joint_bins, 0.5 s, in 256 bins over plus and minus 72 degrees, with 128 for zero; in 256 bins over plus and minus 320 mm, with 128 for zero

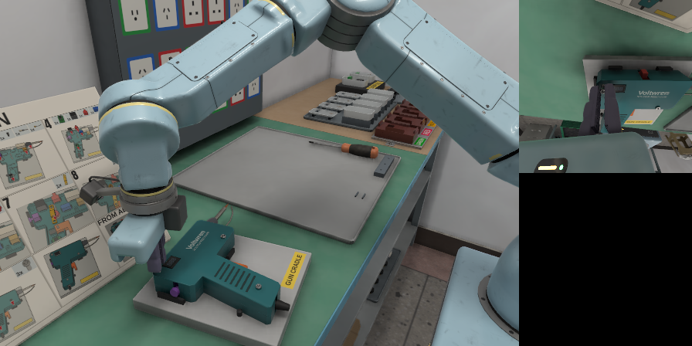R joints 2 54 59 92 -72 75 -157, 532 293 72, 0 0 -100, 45 -90 0, 7. Torso joints 411. Base. Camera 199 555 414, 48 -75 -46, -84 -55 1

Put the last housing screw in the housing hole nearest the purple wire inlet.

124 124 118 129 139 120 163 16 128 128 128 128
